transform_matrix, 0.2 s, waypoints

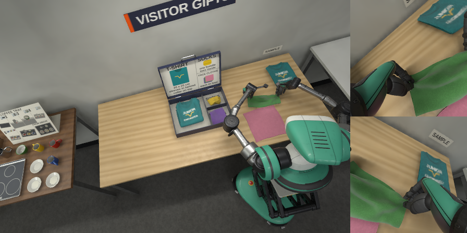R 602 -185 841, -19 19 -96, 95 -21 -22, 1, tips 14 34 125, 21 51 126, 2 49 126, -12 47 121, -28 49 110. L 640 15 843, -24 -9 -97, -95 21 22, 0, tips 16 -40 124, 23 -52 126, 4 -52 124, -13 -47 122, -28 -49 109. Base. Camera -147 583 2270, 48 4 -87, -21 -96 -16
right matrix: 0.245 0.951 -0.187 0.602 0.960 -0.211 0.186 -0.185 0.137 -0.225 -0.965 0.841; gripper: 0.001; thumb: 0.014 0.034 0.125; index: 0.021 0.051 0.126; middle: 0.002 0.049 0.126; ring: -0.012 0.047 0.121; little: -0.028 0.049 0.110
left matrix: -0.180 -0.953 -0.243 0.640 -0.974 0.207 -0.091 0.015 0.137 0.220 -0.966 0.843; gripper: 0.000; thumb: 0.016 -0.040 0.124; index: 0.023 -0.052 0.126; middle: 0.004 -0.052 0.124; ring: -0.013 -0.047 0.122; little: -0.028 -0.049 0.109
base: 0.000 0.000 0.000

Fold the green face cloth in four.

right matrix: 0.241 0.958 -0.157 0.602 0.960 -0.211 0.182 -0.186 0.141 -0.194 -0.971 0.844; gripper: 0.000; thumb: 0.019 0.070 0.109; index: 0.019 0.032 0.117; middle: 0.005 0.040 0.121; ring: -0.012 0.046 0.121; little: -0.027 0.048 0.110
left matrix: -0.184 -0.960 -0.213 0.640 -0.974 0.208 -0.094 0.014 0.135 0.190 -0.973 0.846; thumb: 0.019 -0.071 0.109; index: 0.019 -0.032 0.117; middle: 0.005 -0.047 0.121; little: -0.028 -0.050 0.109
